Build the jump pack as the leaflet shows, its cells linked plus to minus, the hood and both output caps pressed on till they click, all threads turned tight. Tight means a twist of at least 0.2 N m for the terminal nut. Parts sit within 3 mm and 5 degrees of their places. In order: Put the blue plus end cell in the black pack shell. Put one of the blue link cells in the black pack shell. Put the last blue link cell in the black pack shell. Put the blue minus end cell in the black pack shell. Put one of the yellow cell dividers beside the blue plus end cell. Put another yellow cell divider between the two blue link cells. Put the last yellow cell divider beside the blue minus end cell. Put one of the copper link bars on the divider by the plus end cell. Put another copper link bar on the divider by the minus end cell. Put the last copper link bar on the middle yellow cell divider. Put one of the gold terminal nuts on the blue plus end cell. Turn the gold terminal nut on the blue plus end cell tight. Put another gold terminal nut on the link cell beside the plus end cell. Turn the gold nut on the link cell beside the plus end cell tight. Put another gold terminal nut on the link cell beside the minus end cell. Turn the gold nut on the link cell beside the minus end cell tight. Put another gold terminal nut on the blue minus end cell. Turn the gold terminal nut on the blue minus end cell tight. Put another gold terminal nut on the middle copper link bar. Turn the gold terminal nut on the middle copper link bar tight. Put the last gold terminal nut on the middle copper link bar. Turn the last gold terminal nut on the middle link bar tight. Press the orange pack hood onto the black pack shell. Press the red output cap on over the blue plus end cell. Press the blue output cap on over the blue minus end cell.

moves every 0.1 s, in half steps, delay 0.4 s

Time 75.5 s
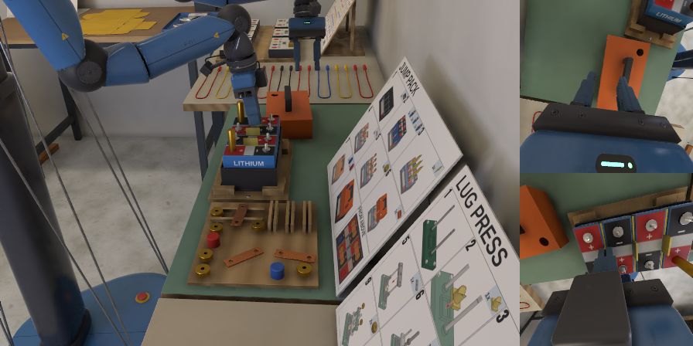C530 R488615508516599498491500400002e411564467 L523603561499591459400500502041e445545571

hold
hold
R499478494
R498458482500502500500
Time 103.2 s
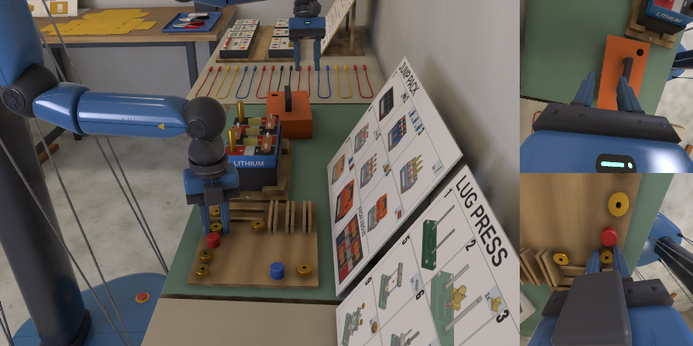C530 R469637434500600500402500478025e392569451 L523602561499591459400500502041e445545571

R518472529500420500500
R519474531500418500500
R519476531500418502500
R518478529500418502500
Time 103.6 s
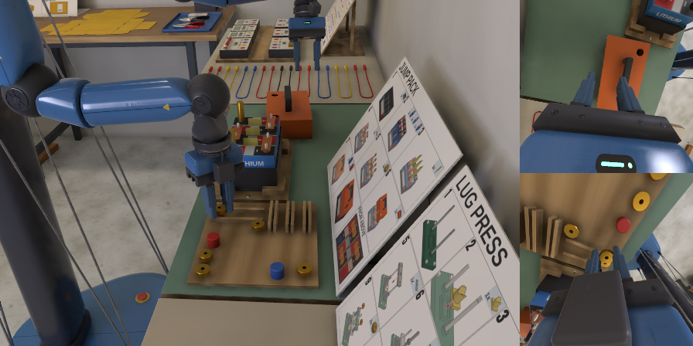C530 R472628439500600499419500441025e392569451 L523602561499591459400500502041e445545571

R518478529500418500500
R518478529500418500500
R519480531500418500500
R519480531500418500500
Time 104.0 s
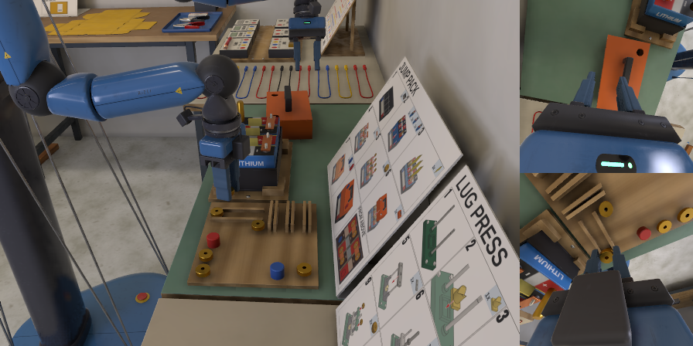C530 R476623444500600499462499408025e396569451 L523602561499591459400500502041e445545571

R516480529500418500500
R516480529500418500500
R518480529500418500500
R519480531500418502500
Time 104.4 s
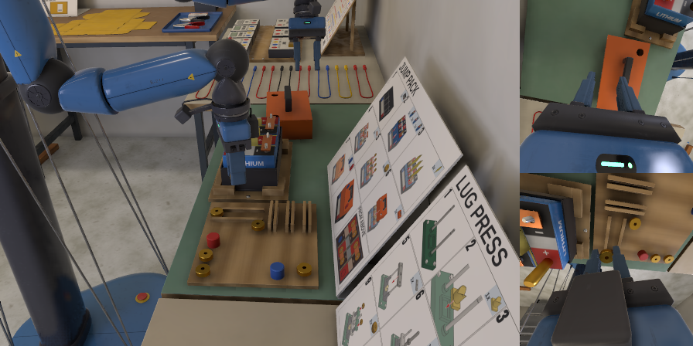C530 R480618452501600499531499405025e400568452 L523602561499591459400500502041e445545571

R519480531500418502500
R518480529500418500500
R516482529500418500500
R517480531500418500500
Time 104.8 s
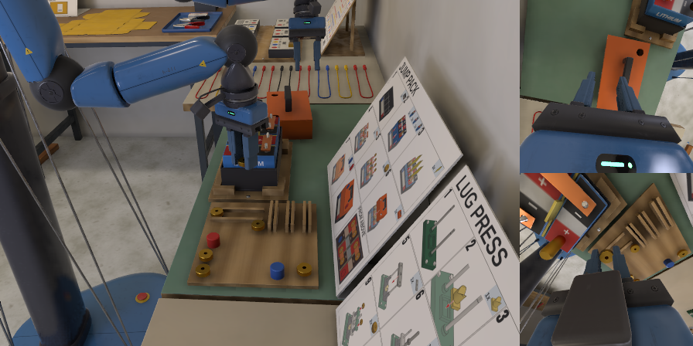C530 R484615458501600499576499435025e404567453 L523602561499591459400500502041e445545571

R516480529500418500500
R518480529500418500500
R518482529500420500500
R518482527500426500500
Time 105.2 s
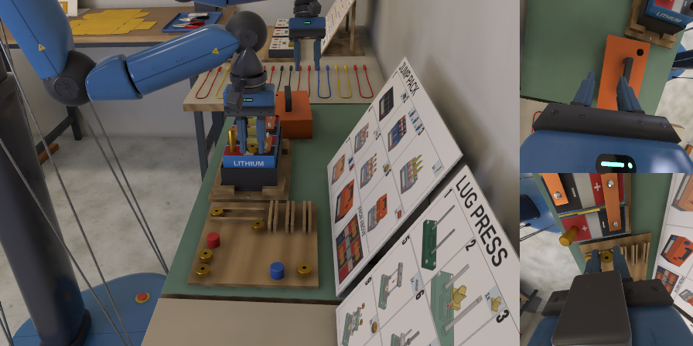C530 R488610465500600499600500500025e410566455 L523602561499591459400500502041e445545571

R513484524500434500500
R510488518502452500500
R504492511500470500500
R503496504500486500500
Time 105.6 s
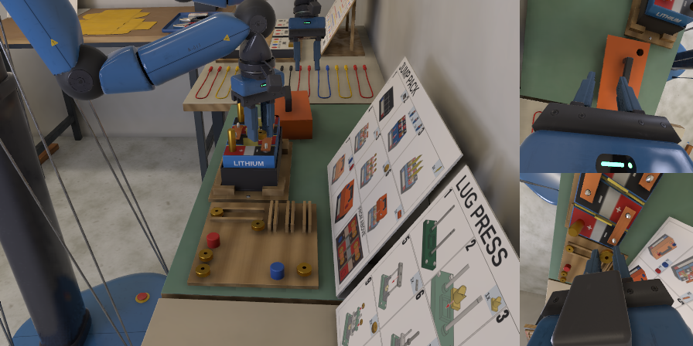C530 R492606472500600499582500558025e415564457 L523602561499591459400500502041e445545571

hold
R500498500
hold
hold
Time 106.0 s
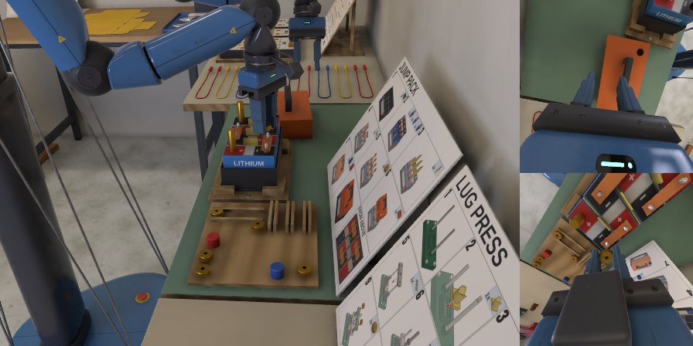C530 R494604475500600499559500581025e418563459 L523602562499591459400500502041e445545571

hold
R498518500
R498536500
R498536500
R500526500
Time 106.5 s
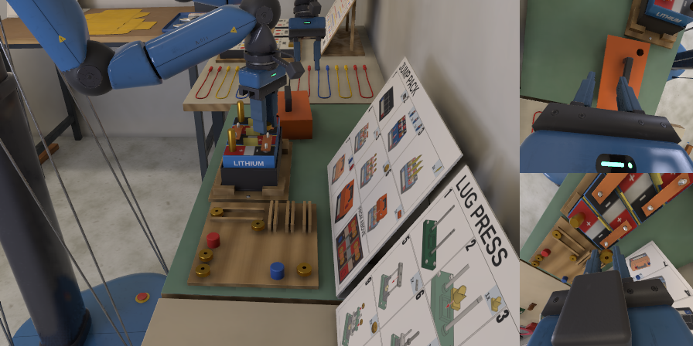C530 R494604475500600500559500581025e418563459 L523602561499591459400500502041e445545571

R500520500
R498516500
R498512500
R500508500
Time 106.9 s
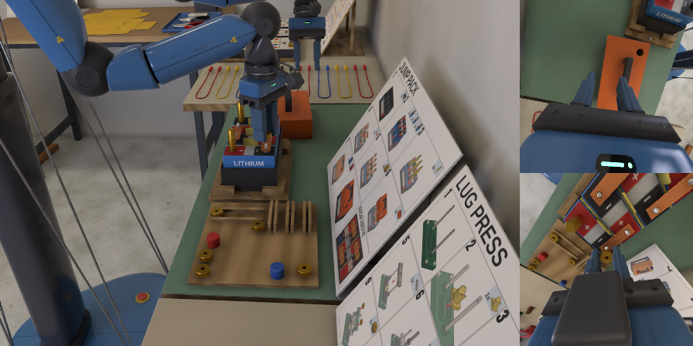C530 R494609475500600500559500581025e417563459 L523602561499591459400500502041e445545571

R500504500
hold
hold
R500504500500542500500
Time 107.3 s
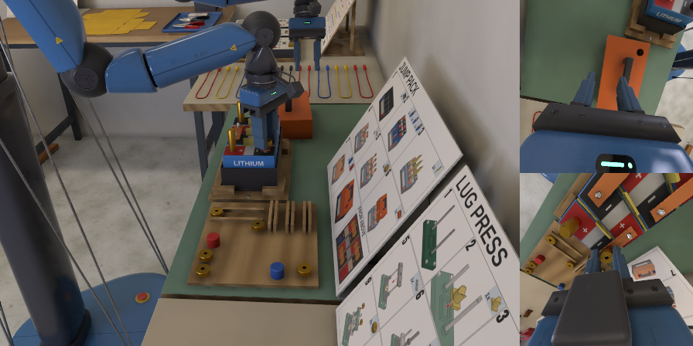C530 R494613475500600500559500581025e416564459 L523602561499591459400500502041e445545571

R500504500500586500500
R500504500502604500500
R500504500502606500500
R500504500500606500500
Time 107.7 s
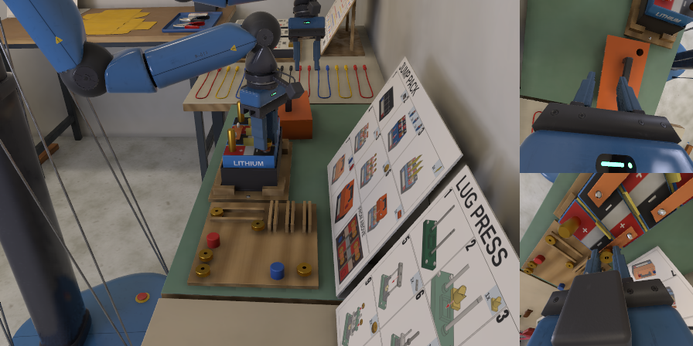C530 R494613475500600500559500581025e416564459 L523602561499591459400500502041e445545571

R500504500500606500500
R500504500500606500500
R500504500500606500500
R500504500500606500500
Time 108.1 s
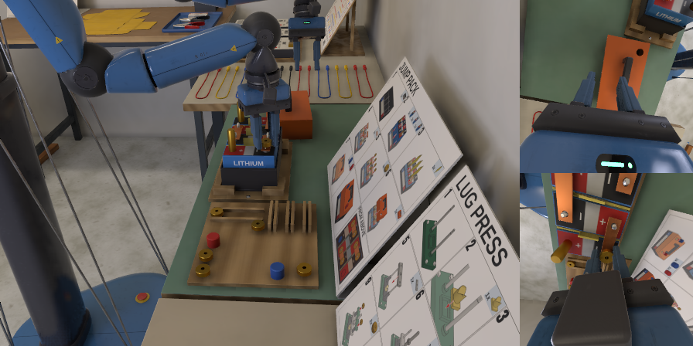C530 R494613475500600500595500532025e416564459 L523602562499591459400500502041e445545571

R500504500500606500500
R500504498502606500500
R500504498502604500500
R500504498500606500500
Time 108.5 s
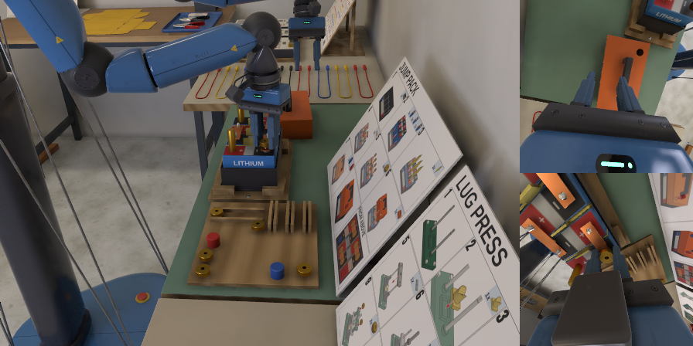C530 R494613475500600500584500446025e417564459 L523602561499591459400500502041e445545571

R500504498500606500500
R500504498500606500500
R500504498500606500500
R500504500500606500500
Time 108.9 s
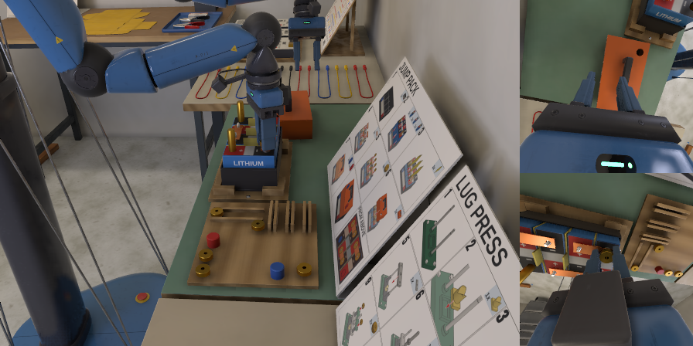C530 R494613475500600500521500402025e417564459 L523602562499591459400500502041e445545571

R498504500500606500500
R498504498502606500500
R498504498502606500500
R498504500500604500500
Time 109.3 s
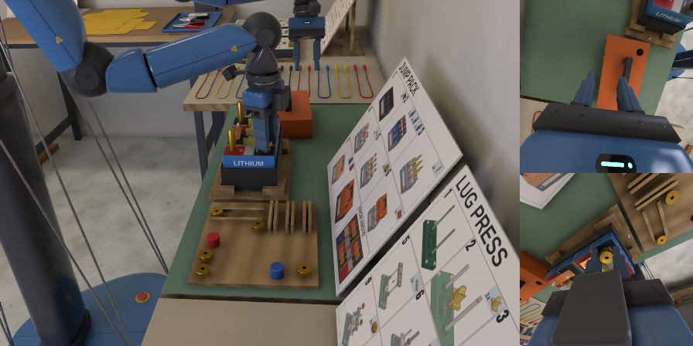C530 R494613475500600500445500417025e417563459 L523602562499591459400500502041e445545571

R498504500500604500500
R498504500500606500500
R498504500500606500500
R498504500500606500500
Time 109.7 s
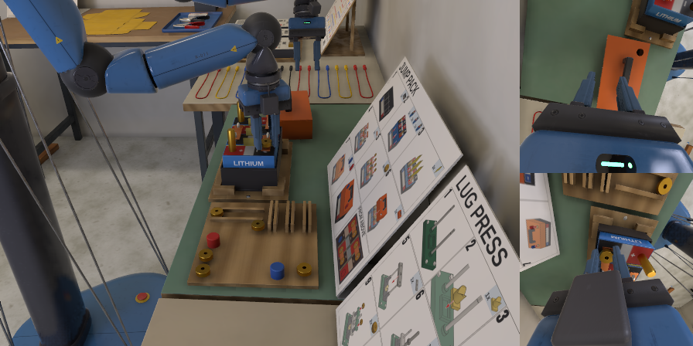C530 R494613475500600500404500471025e417564459 L523602561499591459400500502041e445545571

R498504500500598500510
R498504500500562500508
hold
R500504500500504500500
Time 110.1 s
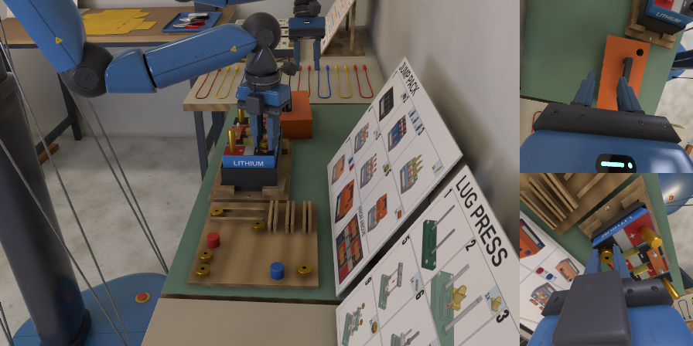C530 R494613475500600500417500556025e416564459 L523602561499591459400500502041e445545571

R500502500
hold
R500498500500492500500
R500498500500454500500
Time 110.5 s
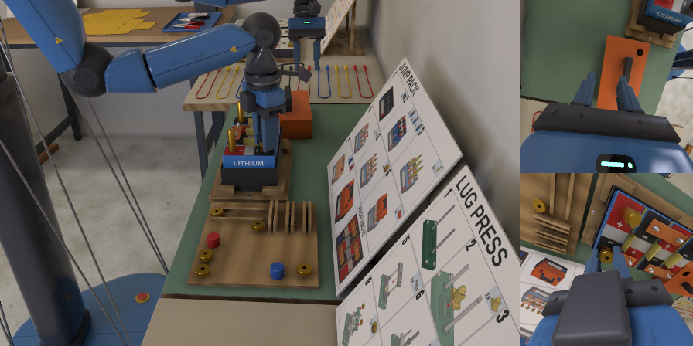C530 R494614475500600500452500588032e416564459 L523602561499591459400500502041e445545571

R500500500500416500500
R500500500500398500500
R500498500500394500500
R500498500500392500500
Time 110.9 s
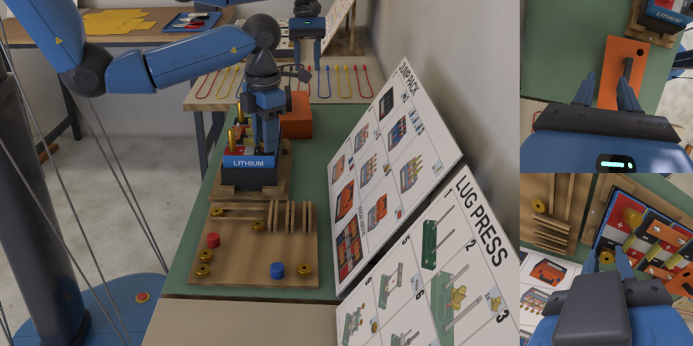C530 R494614475500600500450500587033e416564459 L523602561499591459400500502041e445545571

R498500500500392500500
R498500500500394500500
R500498500500394500500
R500498500500394500500
